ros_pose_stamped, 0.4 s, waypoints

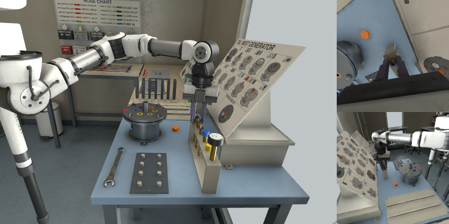R 756 -32 956, 0 1 -100, 88 -47 0, 23. Camera 485 -579 1237, 26 88 -40, 96 -26 5
pose: {position: {x: 0.7559, y: -0.0322, z: 0.9562}, orientation: {x: -0.856, y: -0.517, z: -0.003, w: 0.002}}
gripper: {position: 0.0229}

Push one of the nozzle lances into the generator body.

pose: {position: {x: 0.7559, y: -0.0322, z: 0.9608}, orientation: {x: -0.856, y: -0.517, z: -0.003, w: 0.002}}
gripper: {position: 0.0000}
